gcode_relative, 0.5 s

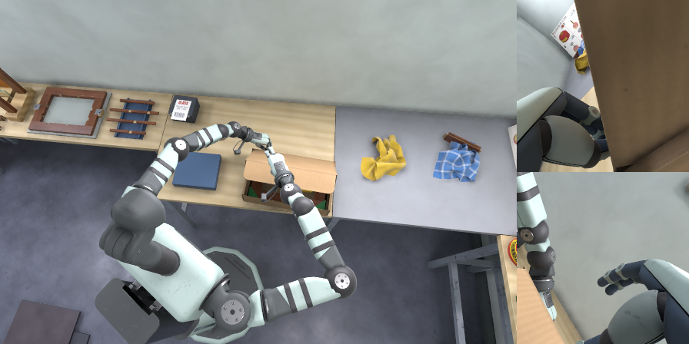R 525 21 329, 26 40 -88, 50 72 48, 70, tips 13 -2 105, 20 80 105, 6 81 105, -8 33 56. L 659 157 65, 13 -23 -96, -60 76 -26, 0, tips 13 -35 104, 20 -42 105, 5 -42 105, -8 -35 50. Base. Camera 152 -284 1397, 27 27 -92, 63 -77 -4

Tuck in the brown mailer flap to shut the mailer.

T1 G91 G1 X-4.4 Y-2.9 Z-20.7 A0.0 B0.0 C0.0 S69.8
